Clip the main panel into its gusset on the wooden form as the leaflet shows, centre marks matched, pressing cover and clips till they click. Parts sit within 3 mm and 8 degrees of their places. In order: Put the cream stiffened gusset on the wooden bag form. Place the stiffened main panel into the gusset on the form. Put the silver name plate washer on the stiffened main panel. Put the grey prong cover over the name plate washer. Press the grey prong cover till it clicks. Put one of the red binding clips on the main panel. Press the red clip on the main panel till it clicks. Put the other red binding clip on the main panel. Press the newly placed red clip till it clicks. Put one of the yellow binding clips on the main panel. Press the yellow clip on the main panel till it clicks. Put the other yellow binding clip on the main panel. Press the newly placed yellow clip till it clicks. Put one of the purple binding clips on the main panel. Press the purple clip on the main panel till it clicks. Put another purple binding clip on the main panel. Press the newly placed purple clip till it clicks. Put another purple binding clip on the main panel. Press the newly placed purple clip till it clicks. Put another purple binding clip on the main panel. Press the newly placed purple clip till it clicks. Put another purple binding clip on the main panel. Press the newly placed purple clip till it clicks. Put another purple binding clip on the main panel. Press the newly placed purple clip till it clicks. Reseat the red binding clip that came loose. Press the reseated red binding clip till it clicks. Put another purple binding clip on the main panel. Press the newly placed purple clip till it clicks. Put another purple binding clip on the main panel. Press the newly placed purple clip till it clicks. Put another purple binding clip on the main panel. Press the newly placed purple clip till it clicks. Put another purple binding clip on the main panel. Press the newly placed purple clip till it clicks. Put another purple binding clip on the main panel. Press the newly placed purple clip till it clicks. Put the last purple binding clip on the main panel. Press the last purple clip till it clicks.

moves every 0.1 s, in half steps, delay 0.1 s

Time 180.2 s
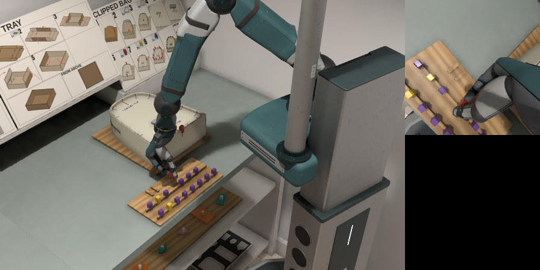C537 R476778571543585468427553543007t521518626i519541615m506540563e514637578

R456438552507410491500t501500500i501498498
R453458561505410491500i500497498
R451480571503410492500
R450494579501408492500
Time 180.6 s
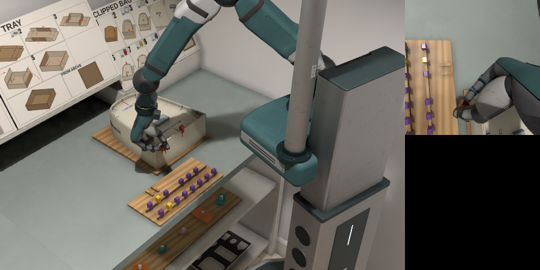C537 R467763584556582508418557490008t520517625i520540613m506540564e516635581

R452502583501408492500
R457502584499410494500
R459502586497410494500
R461502588495408495500
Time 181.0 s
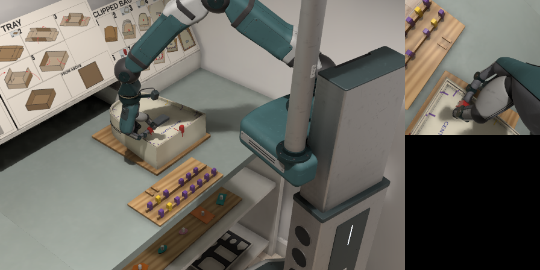C537 R456762602544579542444561443008t520516625i520539613m506540564e510642588

R461500590495408495500
R464500592493408495500
R466498595491408495500
R467498599489410495500
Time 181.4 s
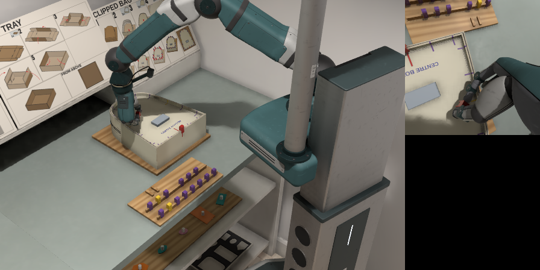C537 R447762622513580558494559420008t520516625i520539613m506540564e507650596

R465498601488410498500
R465498601488412500500
R468500595488418500500
R472504582488428500500
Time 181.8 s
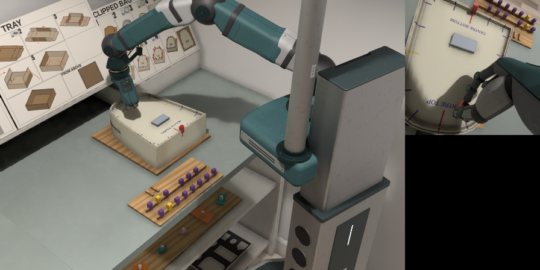C537 R439762643479585548546552428008t520516625i520539613m506540564e505660606

R480514551492456501500
R489520522498482502500
R495516505500494502500
hold
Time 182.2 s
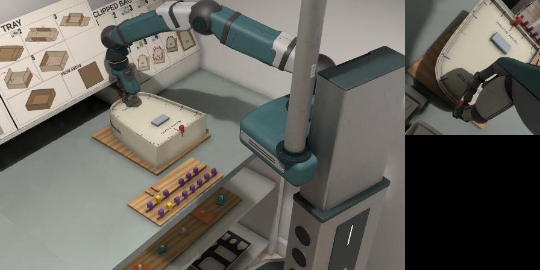C537 R435765654465588533568548445008t520516625i520539613m506540564e504670613

hold
hold
hold
hold
R504500497500502500500
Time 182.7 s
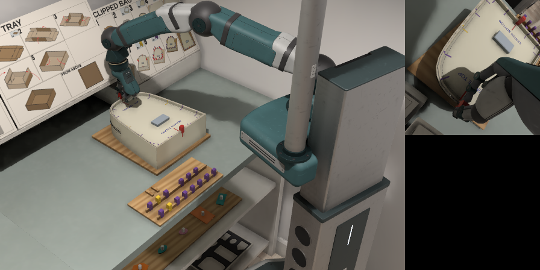C537 R434765654464587533569548446008t520516625i520539613m506540564e504671613

R506500497
R506500497500502502500
R506502499
R502506500500502500500
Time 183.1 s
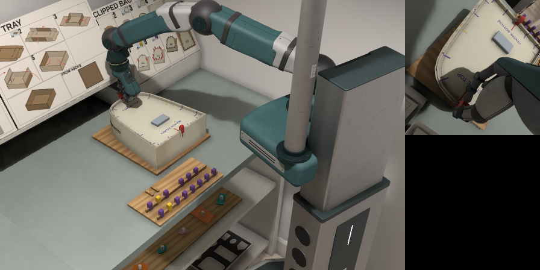C537 R435766654464587534568549445008t520516625i520539613m506540564e504670613

R500510502
hold
hold
R500500500
